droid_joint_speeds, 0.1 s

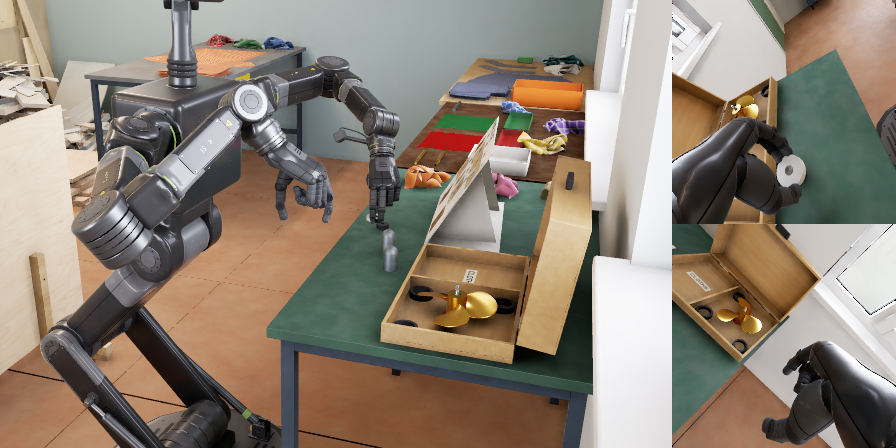R joints 71 63 -38 131 75 -96 45, 391 -236 1082, 0 0 -100, 97 23 0, 41, tips 15 8 124, 15 85 126, 6 43 74, -10 40 66, -21 39 60. L joints 108 69 -115 119 106 -44 -27, 391 212 930, 0 0 -100, -38 92 0, 35, tips 15 -20 125, 24 -70 125, 6 -69 125, -10 -42 56, -22 -42 51. Torso joints 284. Base. Camera 875 -1418 1556, -32 88 -36, 94 34 2

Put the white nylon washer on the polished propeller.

[-0.01, 0.00, 0.00, 0.00, 0.00, 0.01, 0.00, 0.57, 0.000, 0.000, 0.000, 0.000, 0.000, 0.000, 0.000, 0.000, 0.000, 0.000, 0.000, 0.000, 0.000, 0.000, 0.000, 0.04, -0.59, 0.09, -0.33, -0.15, 0.09, 0.71, 0.79, 0.000, 0.000, 0.000, 0.000, 0.000, 0.000, 0.000, 0.000, 0.000, 0.000, 0.000, 0.000, 0.000, 0.000, 0.000, 0.002, 0.000, 0.000, 0.00]
